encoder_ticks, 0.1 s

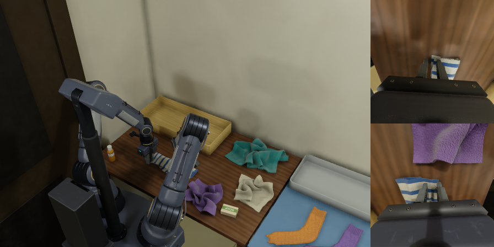R joints -22 46 5 108 -34 40 -35, 402 -32 13, 0 0 -100, -100 0 0, 24. L joints 2 35 8 115 -41 39 -51, 409 181 16, 0 0 -100, 100 0 0, 21. Torso joints 494. Base. Camera -607 -828 1376, 62 47 -63, 57 -82 -5
1799,2572,2100,3281,1657,2504,1648,24,2070,2447,2135,3360,1580,2493,1463,21,494,0,0,2048

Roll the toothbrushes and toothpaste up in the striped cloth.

1800,2575,2099,3282,1655,2500,1648,16,2071,2449,2134,3360,1579,2491,1463,15,493,0,0,2048
